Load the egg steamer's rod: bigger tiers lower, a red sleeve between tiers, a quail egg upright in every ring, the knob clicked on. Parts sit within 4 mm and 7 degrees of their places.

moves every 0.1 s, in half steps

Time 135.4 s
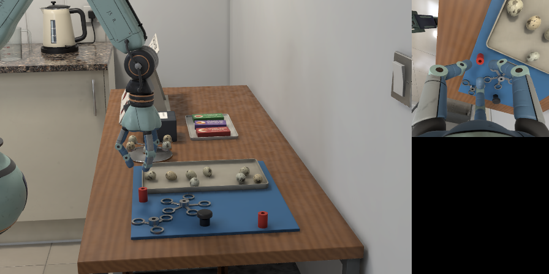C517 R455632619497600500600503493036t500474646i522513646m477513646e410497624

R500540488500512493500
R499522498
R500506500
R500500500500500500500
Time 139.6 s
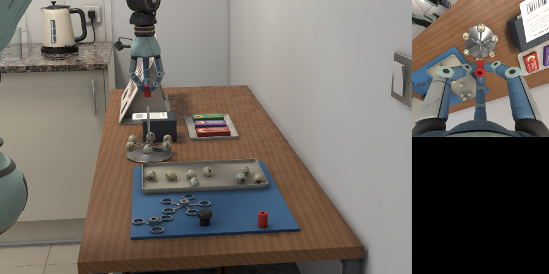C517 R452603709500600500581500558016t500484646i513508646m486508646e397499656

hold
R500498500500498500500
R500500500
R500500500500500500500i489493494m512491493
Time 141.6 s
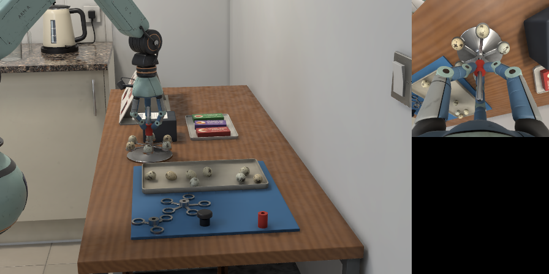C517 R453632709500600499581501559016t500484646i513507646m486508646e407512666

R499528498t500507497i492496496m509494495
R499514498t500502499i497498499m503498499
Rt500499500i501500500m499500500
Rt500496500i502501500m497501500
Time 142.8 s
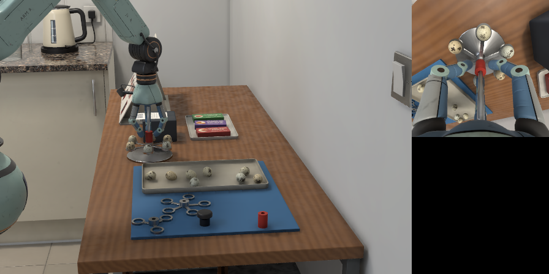C517 R453637709500600499581500559034t500475647i522513646m479512646e408513666

R500438500
R499422498
R500414500
R502416499t500499500m499501500
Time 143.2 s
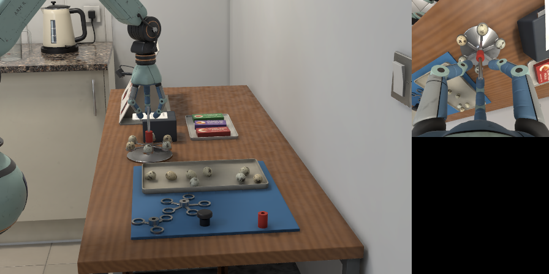C517 R453620709501600499581500559034t500475647i522513646m478512647e403505661

R502420496500502500500
R504428488500506500500
R510442470498508501500
R517458447499512503500
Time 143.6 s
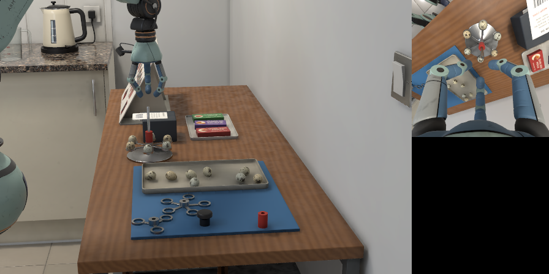C517 R454605705501600499583500556036t500474647i522513646m478513647e398499655

R524472422501516502500
R531484398500520500500
R536498384498526501500
R538510378499530503500
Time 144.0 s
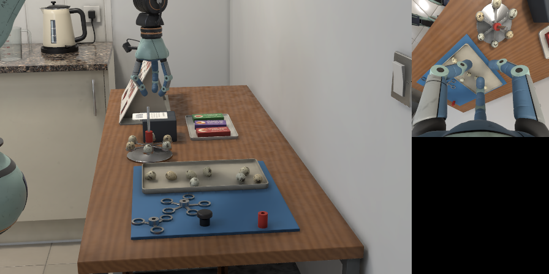C517 R460601684500600500591501542036t500474647i522513646m477513647e397494645

R538518375498532501500
R538526375498534501500
R538530378500534500500
R538536378499534498500
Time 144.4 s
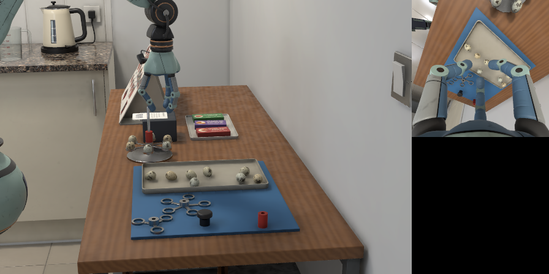C517 R466605661498600500598502522036t500474647i522513646m477513647e401494636

R535542382499534498500
R534548383497534499500
R535554385497532499500
R535560389499532498500
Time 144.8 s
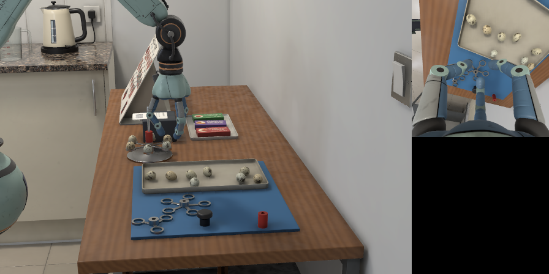C517 R474616631499600501600502493036t500474647i522513646m477513647e409498628

R533566397499530498500
R529572407498526497500
R521576431498520497500
R512572455497514499500
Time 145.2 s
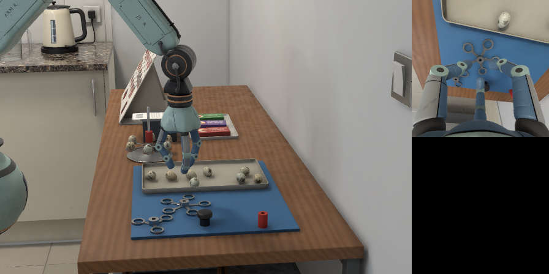C517 R480629613500600501597501475036t500474647i522513646m477513647e421506620

R507558477497508499500
R503542493499504498500
R502522499
hold
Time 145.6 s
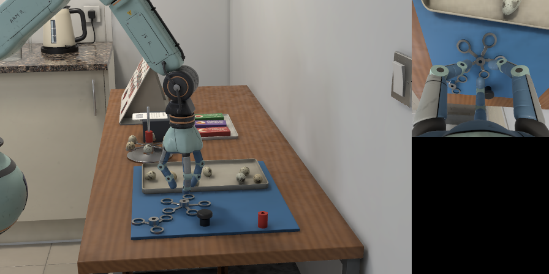C517 R481641608500600500595500470036t500474647i522513646m477513647e426512618

hold
hold
hold
R500512500
R500526500
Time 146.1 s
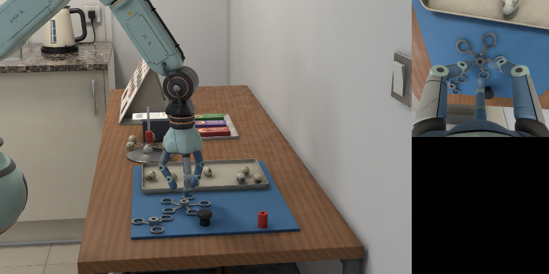C517 R481642608500600500595500470036t500474647i522513646m477513647e427513618

R501534502
R501532502
R500526500
R499520498t500507500i496498501m506497500
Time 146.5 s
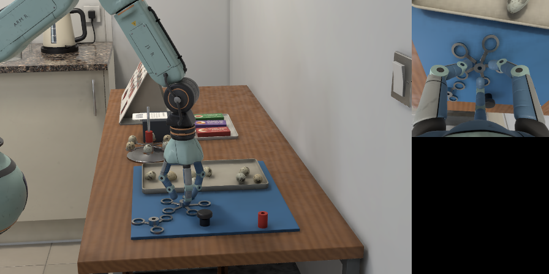C517 R481648609500600500595500470036t500474647i522513646m477513647e430517618

R500512500t500512500i491495501m510494500
R500506500t500508500i490494501
Rt500504499i495497498m506497498
Rt500505497i493496495m508495495
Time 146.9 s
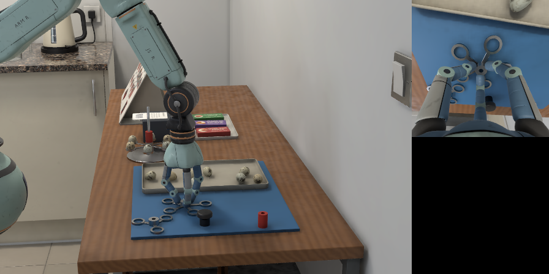C517 R481650608500600500595500470020t500483647i516509648m484509648e431518617

Rt500508495i490495493m511494493
Rt500506496i493496495m508495495
Rt500505497m507496496
R500496500
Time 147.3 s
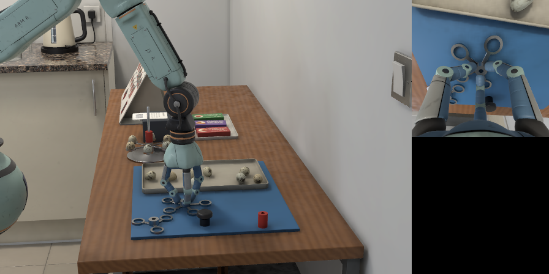C517 R481651608500600500595500470018t500483645i516509646m485508646e431518617

R500482500i493497497
R499462503500498500500
R497442511500494500500
R493428523501488502500i492496497m508495496
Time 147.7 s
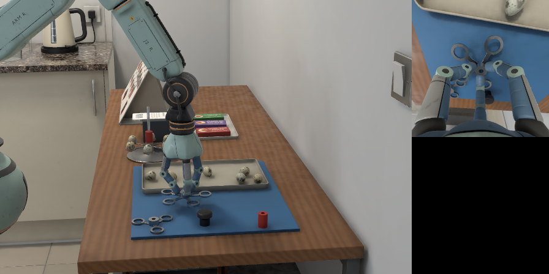C517 R481645609500600500596500471018t500483645i516509645m485508646e427513618

R486424546501480502500t500507497i491495496m510495495
R479422572501472502500t500508497i490494495m511494494
R472428592501466502500i489494495
R467432607501462502500
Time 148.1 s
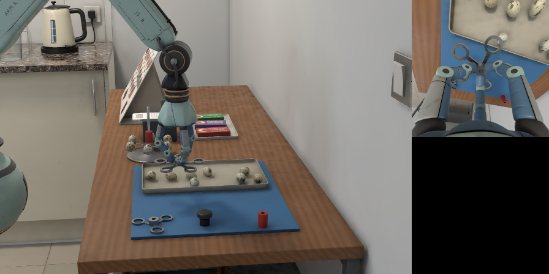C517 R477627624500600501600500491018t500484646i516509646m485508646e416502625

R465440615501458502500
R465446618501454502500t500508496
R464452621501454502500
R464456621501454502500
